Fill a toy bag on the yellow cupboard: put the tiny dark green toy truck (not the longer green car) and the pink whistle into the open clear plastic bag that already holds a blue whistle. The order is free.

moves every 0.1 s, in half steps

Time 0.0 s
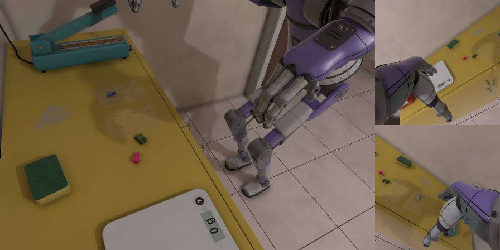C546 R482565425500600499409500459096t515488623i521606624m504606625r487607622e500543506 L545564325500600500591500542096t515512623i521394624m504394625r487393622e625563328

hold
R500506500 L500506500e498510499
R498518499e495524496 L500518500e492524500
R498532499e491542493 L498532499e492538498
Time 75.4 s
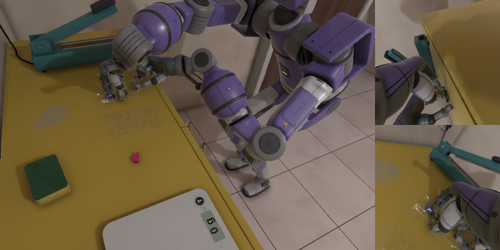C546 R452620396500600501432499574045t515517624i524577625m506577625r490540566e511575440 L468617405420539454550499413002t516466623i516442624m507456564r490458557e562628358

L518492509t500498500i500502500
Ri500499500 L522490510t499503502i499496502m499501510r500502509
L528486510503502497500t499502501i499498501r500502508
Rm501501500 L535482510504504493500t500496499i500503499m500500504r500501504
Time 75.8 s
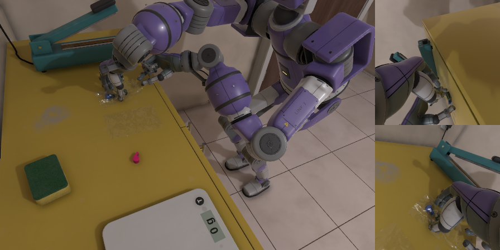C546 R452620396499600501432499574045t515517624i524577625m506577625r490540566e511575440 L474614407421541455549500413003t515467624i516440625m506457573r490460565e563628357

L533482507505504491500t500501500i500499500m500499502r500500502
L520490503
Rt502500500 Lm500500502
Rm500500501
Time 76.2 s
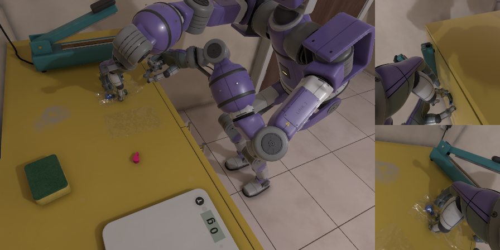C546 R452620396499600501432499574045t515517624i524577625m507578625r490540566e511575440 L477613408421544457548500412005t515468624i516439625m506456574r490460566e563627356

R500500500
L500500500
hold
R500502500t499500500
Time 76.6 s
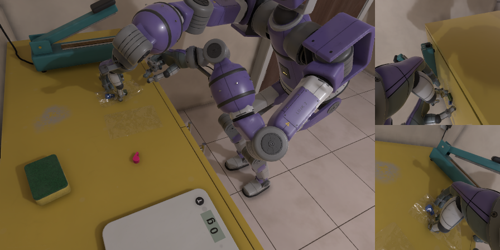C546 R452620396500600501432499574045t517517624i524576625m507577626r490540566e511575440 L478613408421544457548500412005t515468624i516439625m506456574r490460566e563627356

Rm499500500
hold
Rt499500500i500501500
hold
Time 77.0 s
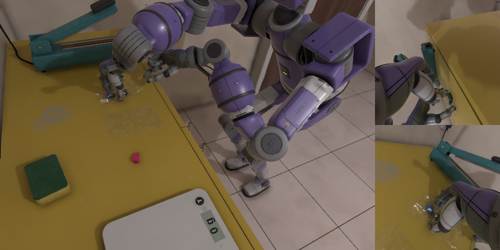C546 R452620396500600501432499574045t515517624i523577625m506577626r490540566e511575440 L478613408421544457548500412005t515468624i516439625m506456574r490460566e563627356

Lt500502500i499497500
L508496488501496498500t500508500i499491500
Rm500500499 L516492473504490495500
L526488449506482493500
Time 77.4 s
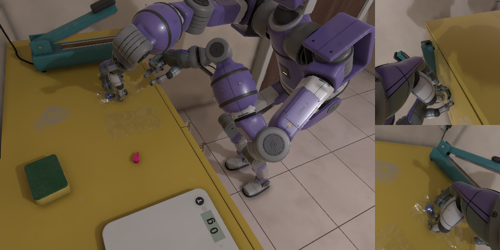C546 R452620396500600501432499574045t515517624i524577625m506577625r490540566e511575440 L480612404424547454552500415016t515475624i515431625m506456574r490460566e563626355

L532486428507476491500
L528488412504470493500
L520490406503468497500
Rt499500501m500500501 L506494402502468499500
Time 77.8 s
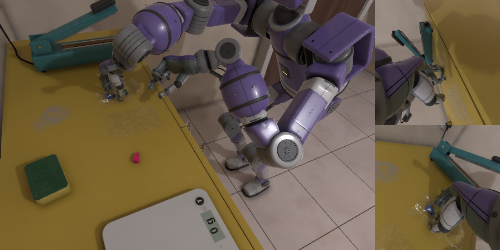C546 R452620396500600501432499574046t515517624i524577625m506577625r490540566e511575440 L486609386437551441569501427017t515476624i515431625m506456574r490460566e569624349

L493498398502468499500
Ri500499500 L478500401501470498500
L468500404501470498500
L464500405501470498500
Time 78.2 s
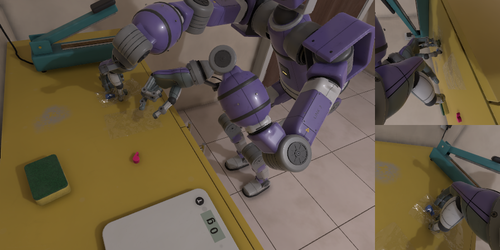C546 R452620396500600501432499574045t515517625i524576625m506577626r490540566e511575440 L482609364452553430583500444017t515476624i515431625m506456574r490460566e572622345

L464502405501470498500
L472506413500470500500
Rt499499499m501500499 L481512426499470502500
L489516443499474502500
